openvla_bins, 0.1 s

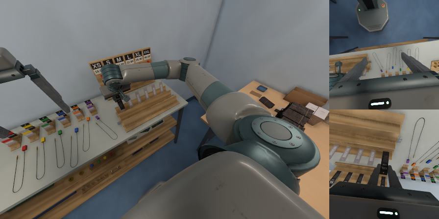R -278 -65 661, -30 25 92, -81 45 -39, 27. L -354 27 303, 0 66 75, -80 45 -39, 128. Base. Camera 619, 0 -66 -75

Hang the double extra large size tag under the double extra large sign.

135 113 128 130 127 129 49 128 128 128 128 128 128 255 128 128 128
